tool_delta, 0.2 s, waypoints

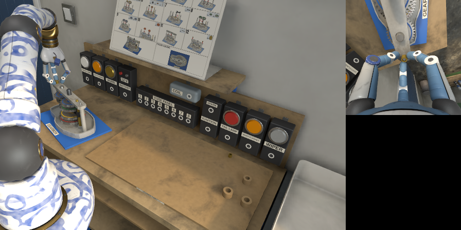R -453 523 1020, 0 100 0, -100 0 -3, 20, tips 0 -18 146, 15 9 147, -16 8 146. Base. Camera 685, 4 55 84, 100 -7 0

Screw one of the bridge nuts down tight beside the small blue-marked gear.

R500500500500500447501t500500500i500500500m500500500
